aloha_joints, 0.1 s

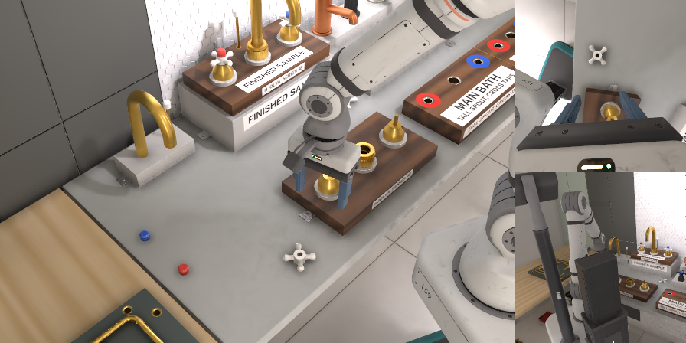R joints 44 4 137 -1 39 99, 293 -225 113, -1 0 -100, 61 -79 0, 72. Torso joints 433. Base. Camera 620 414 894, -22 -67 -71, -94 34 -3
[0.762, 0.063, 2.397, -0.014, 0.686, 1.731, 0.66, 0.433, 0.000, 0.000, 0.000]

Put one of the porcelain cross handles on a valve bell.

[0.618, 0.143, 2.387, -0.004, 0.618, 1.492, 0.66, 0.433, 0.000, 0.000, 0.000]
